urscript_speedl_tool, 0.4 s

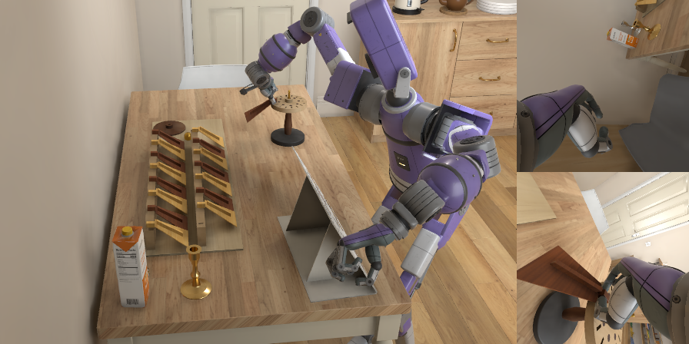R 70 977 2244, 52 85 13, -15 -6 99, 4, tips 18 33 107, 19 58 109, 6 45 63, -10 43 56. L 188 814 948, -23 78 -59, 96 8 -26, 9, tips 17 -29 107, 18 -64 107, 6 -43 75, -10 -40 66. Base. Camera 1147, 0 50 86, 100 -1 0

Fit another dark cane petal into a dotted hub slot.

speedl(in_tool([-0.002, 0.001, -0.007, 0.00, 0.00, 0.00]), a=5) # right
rq_move(225) # right
set_thumb([0.001, -0.008, 0.001]) # right
set_index([-0.002, 0.015, 0.000]) # right
set_middle([0.000, 0.000, 0.015]) # right
set_ring([0.000, -0.003, 0.012]) # right
speedl(in_tool([0.000, 0.000, 0.000, 0.00, 0.00, 0.00]), a=5) # left
rq_move(228) # left
set_thumb([0.000, 0.000, 0.000]) # left
set_index([0.000, 0.000, 0.000]) # left
set_middle([0.000, 0.000, 0.000]) # left
set_ring([0.000, 0.000, 0.000]) # left
set_base([0.000, 0.000, 0.000])
